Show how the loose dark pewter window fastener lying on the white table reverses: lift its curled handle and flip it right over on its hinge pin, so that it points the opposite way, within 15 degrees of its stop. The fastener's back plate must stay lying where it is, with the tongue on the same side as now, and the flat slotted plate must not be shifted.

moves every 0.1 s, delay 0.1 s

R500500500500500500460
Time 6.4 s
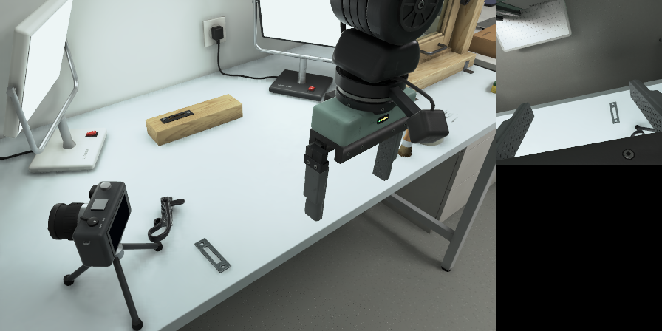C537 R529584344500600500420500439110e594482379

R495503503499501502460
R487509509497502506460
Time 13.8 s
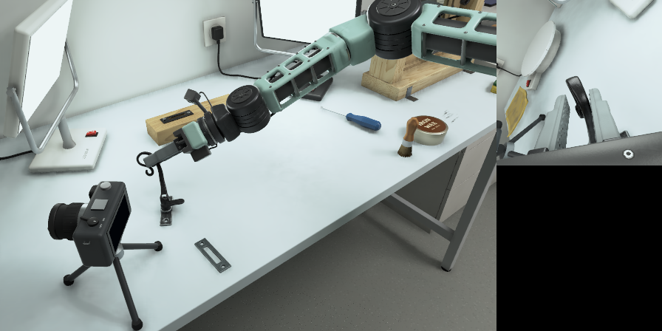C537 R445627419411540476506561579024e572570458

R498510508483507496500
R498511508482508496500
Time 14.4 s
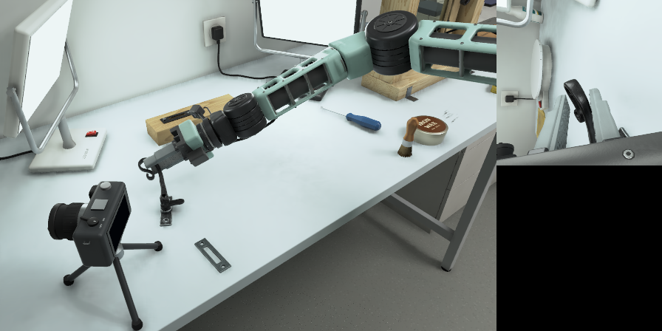C537 R444634425412540475524584548024e573579458

R499513503483508496500
R500512502485507496500
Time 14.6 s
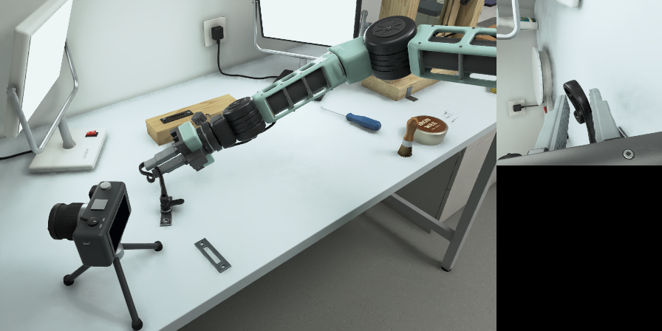C537 R443638426412540475530589535024e573582457

R501510501486505496500
R501508500490504497500
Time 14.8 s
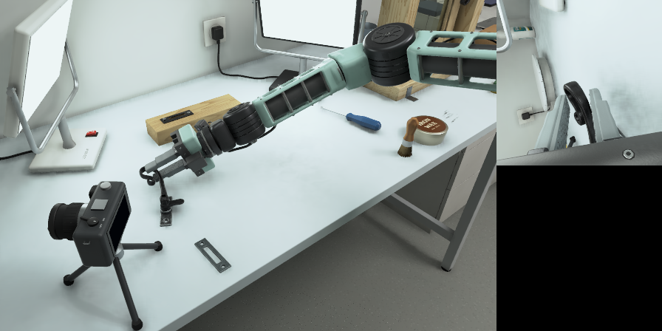C537 R443640427412540475534591523024e573585456

R501506500493503498500
hold
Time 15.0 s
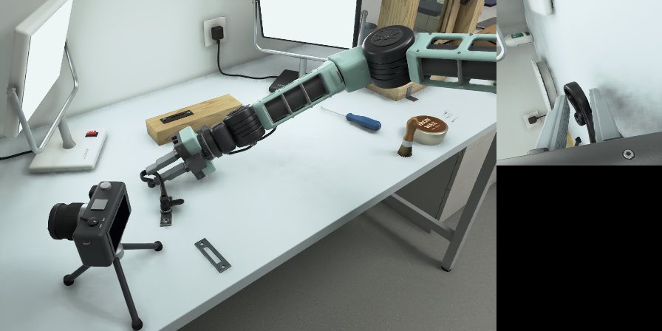C537 R443642427412540474537592514024e572586456

R501500500499501500500
hold
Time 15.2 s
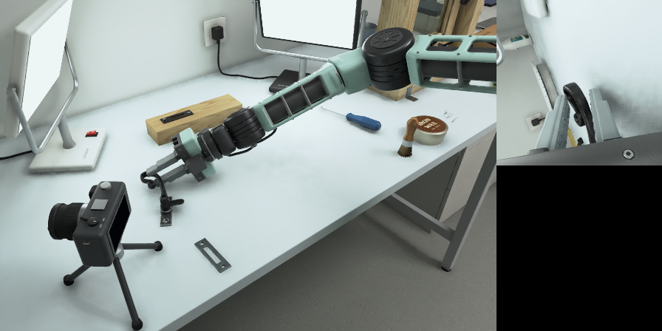C537 R443643427412540474538592511024e573586456

hold
R505499501
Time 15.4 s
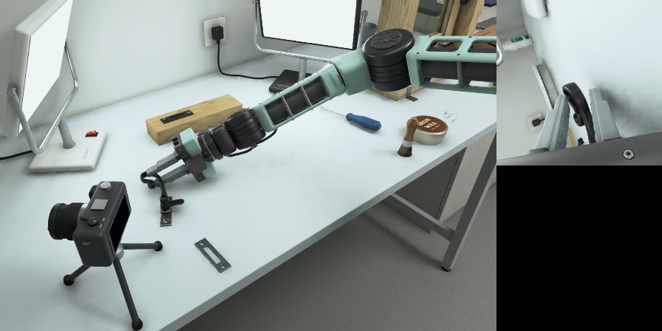C537 R444643427412539474538592510024e573587456

R511498502
R516494504
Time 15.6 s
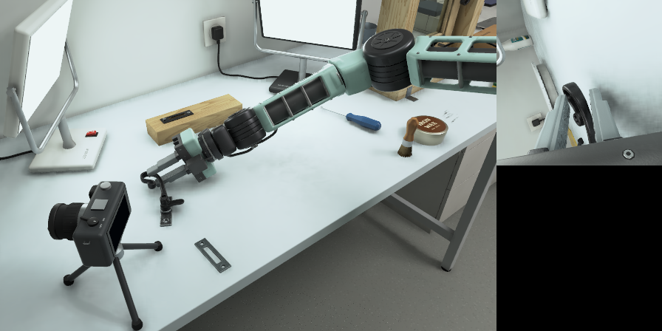C537 R444643427412539474538592511024e574587456

R519489504500500500540
R520476501501500498540
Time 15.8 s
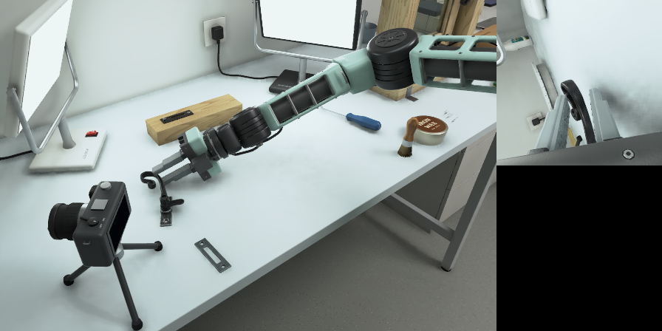C537 R447643428412540475538592511024e577587459

R520465495502499495540
R520458490502499491540e503436510
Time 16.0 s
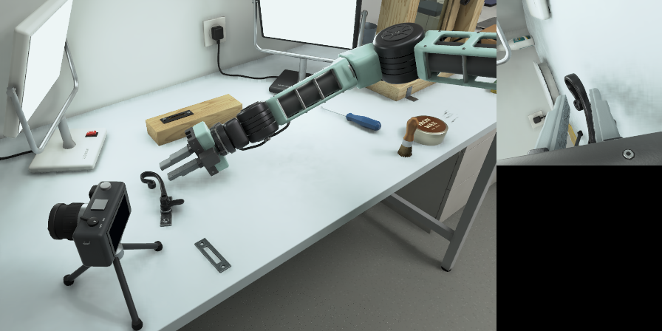C537 R452638429412540475539591511025e580584463

R519459487503500489524
R516461484503500489500
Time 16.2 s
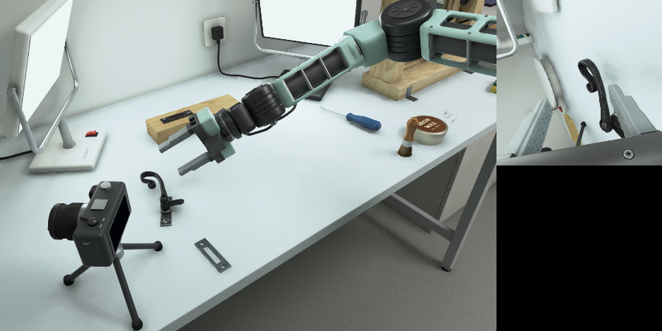C537 R456630427415546475544589513065e581571466

R513464484503500491500
R508477490502500494500
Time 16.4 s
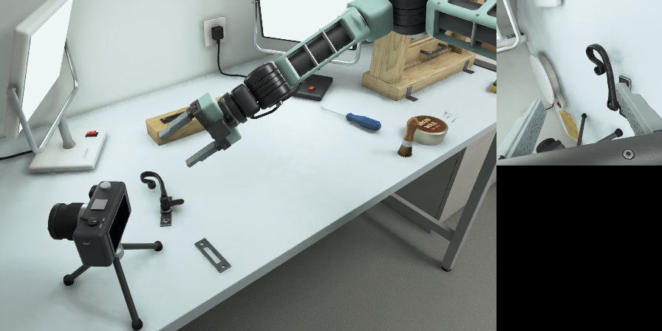C537 R459621424419553476551585515080e581556464

hold
hold
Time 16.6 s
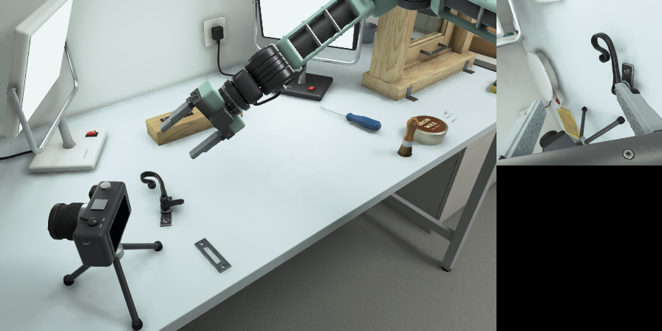C537 R461616422421557478555582516080e580545461

hold
hold
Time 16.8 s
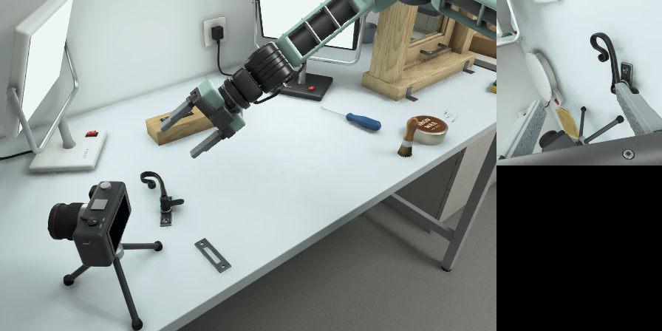C537 R461616422422558478556582516080e579543461

hold
hold
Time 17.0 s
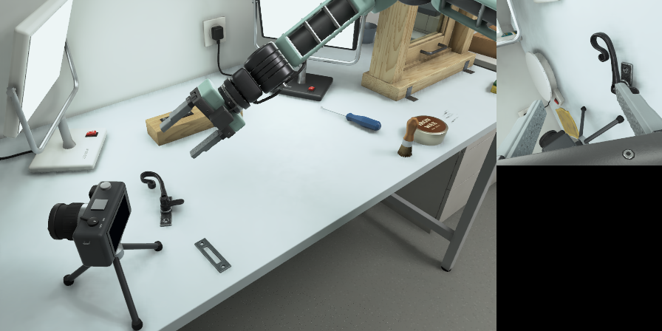C537 R461616422422558477555582516080e579543461

hold
hold
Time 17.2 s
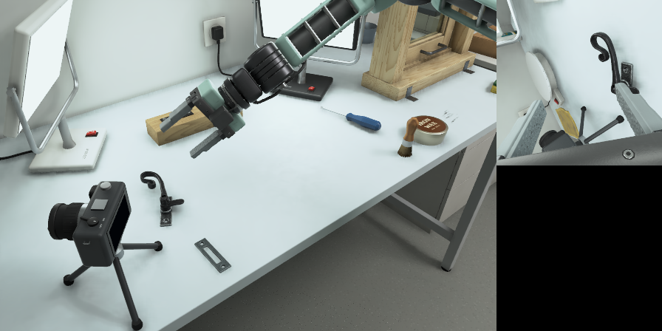C537 R461616422422558477555582516080e579543460

hold
hold
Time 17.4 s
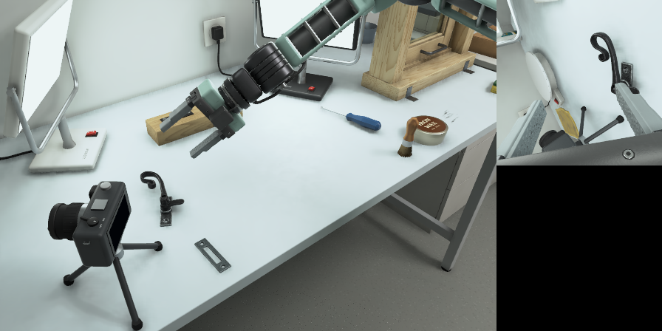C537 R461616422422558477555582516080e579543460

done
